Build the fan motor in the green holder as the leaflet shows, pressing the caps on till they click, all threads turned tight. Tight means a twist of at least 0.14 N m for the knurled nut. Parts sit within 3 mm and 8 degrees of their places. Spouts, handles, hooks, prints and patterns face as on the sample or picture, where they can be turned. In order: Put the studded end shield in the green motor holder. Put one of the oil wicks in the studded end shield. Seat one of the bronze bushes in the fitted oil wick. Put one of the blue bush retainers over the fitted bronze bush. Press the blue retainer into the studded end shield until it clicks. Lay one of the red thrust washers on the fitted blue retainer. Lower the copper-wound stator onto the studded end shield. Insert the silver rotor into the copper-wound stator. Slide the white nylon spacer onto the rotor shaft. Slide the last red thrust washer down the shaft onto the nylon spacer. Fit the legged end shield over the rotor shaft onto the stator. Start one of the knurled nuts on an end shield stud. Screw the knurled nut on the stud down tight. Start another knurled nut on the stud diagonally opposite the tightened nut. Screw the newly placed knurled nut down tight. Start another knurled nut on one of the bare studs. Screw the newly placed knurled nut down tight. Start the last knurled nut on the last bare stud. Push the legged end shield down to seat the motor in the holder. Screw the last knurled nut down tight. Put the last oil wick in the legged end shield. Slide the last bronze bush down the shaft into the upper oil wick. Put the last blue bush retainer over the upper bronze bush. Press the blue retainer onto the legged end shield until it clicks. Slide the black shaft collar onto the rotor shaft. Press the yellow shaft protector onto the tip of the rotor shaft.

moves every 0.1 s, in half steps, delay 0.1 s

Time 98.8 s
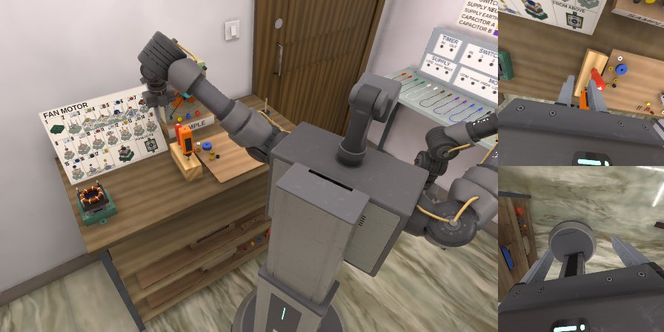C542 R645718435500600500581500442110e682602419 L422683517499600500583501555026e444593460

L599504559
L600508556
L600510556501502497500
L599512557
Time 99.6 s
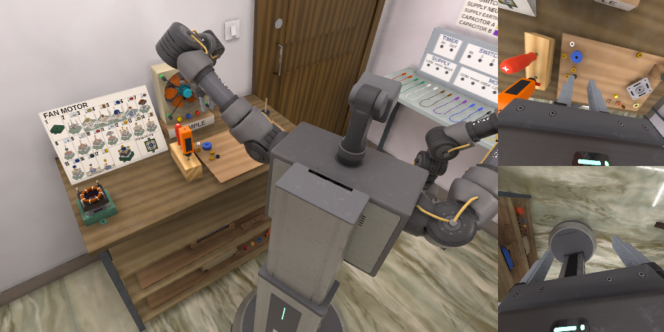C542 R645718435500600500581500442110e682602419 L465686543500600500584500555026e454595486

L595512563
L596512565
L596512565
L595510567
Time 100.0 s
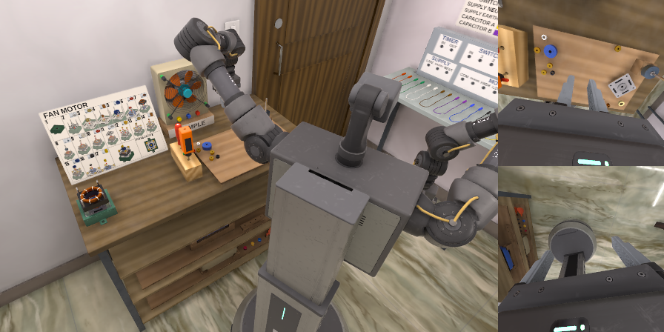C542 R645718435500600500581500442110e682602419 L485689556500600499584501554026e466597502

L593510568
L593510568
L591510569
L589508568502502499500
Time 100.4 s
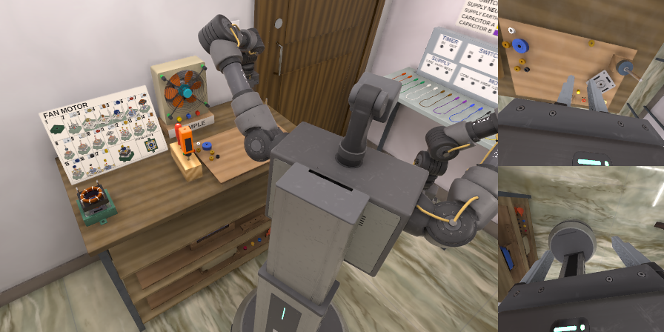C542 R645718435500600500581500442110e682602419 L502691568500600499584501554026e480598512

L583508566
L573508560
L559508549
L542506537
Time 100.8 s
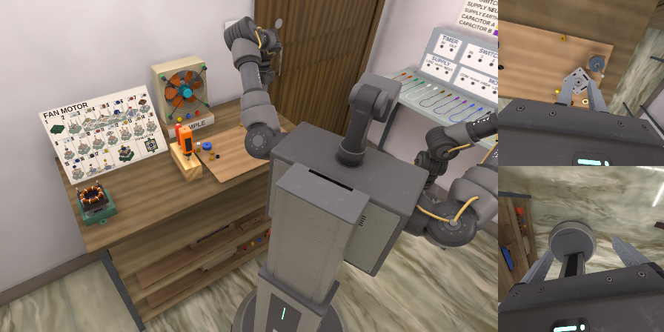C542 R645718435500600500581500442110e682602419 L520694581500600499585501553026e499603523

L527506525
L513504514
L505502506
hold
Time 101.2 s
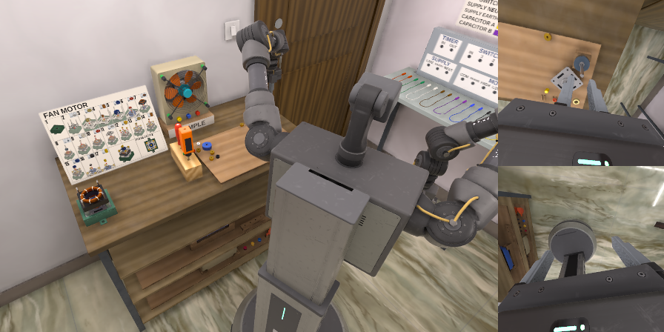C542 R645718435500600500581500442110e682602419 L527695587500600500585500553026e507606526

hold
hold
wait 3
L498500501
hold
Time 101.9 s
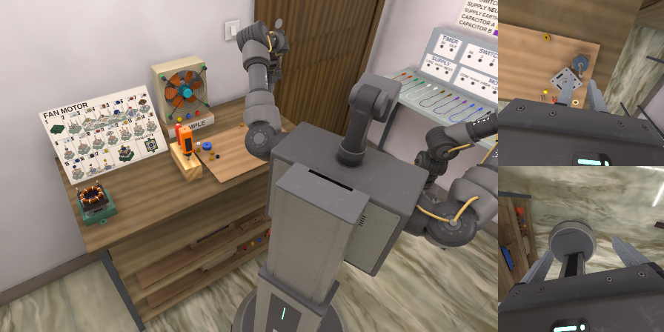C542 R645718435500600500581500442110e682602419 L527695587500600500585500553026e507606526

hold
hold
L501490497
L503478496
L497466499
